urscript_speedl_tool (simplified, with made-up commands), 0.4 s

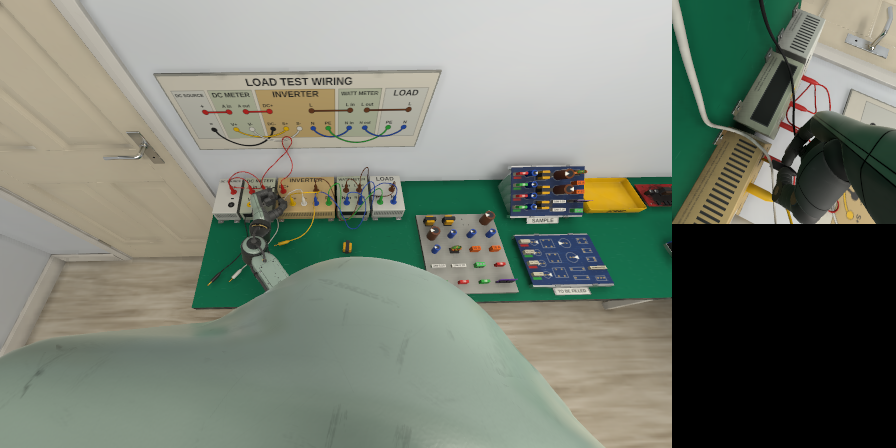R -196 790 541, 60 28 75, -78 0 63, 0, tips 23 47 128, 25 70 131, 8 54 75, -14 52 67. Base. Head 15 61. Camera 884, 0 88 48, 100 0 0

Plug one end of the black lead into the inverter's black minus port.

speedl(in_tool([0.013, 0.000, 0.005, 0.00, 0.00, 0.00]), a=5)
rq_move(255)
set_thumb([0.001, 0.006, -0.003])
set_index([0.001, -0.004, -0.003])
set_middle([0.000, 0.000, 0.000])
set_ring([0.000, 0.000, 0.000])
set_base([0.000, 0.000, 0.000])
set_head([0.00, 0.00])
